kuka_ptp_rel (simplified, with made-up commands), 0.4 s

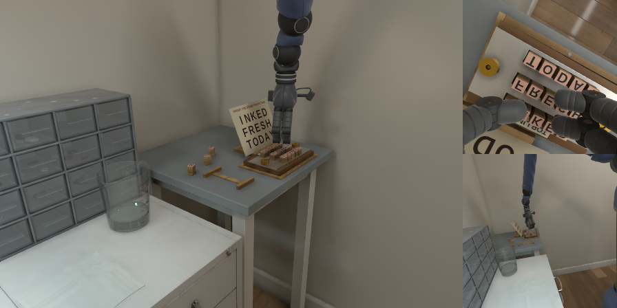R joints -2 124 -106 101 17 23 33, -67 -956 69, -1 -1 -100, 59 81 -1, 26, tips 0 -25 159, 15 24 160, -15 23 160. Torso joints 675. Base. Camera 445 -89 409, -34 -87 -36, -93 37 -1

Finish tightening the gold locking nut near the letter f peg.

PTP_REL {A1 -6.95, A2 -2.70, A3 -1.82, A4 -2.87, A5 9.85, A6 0.12, A7 -33.38}
GRIP(25.8)
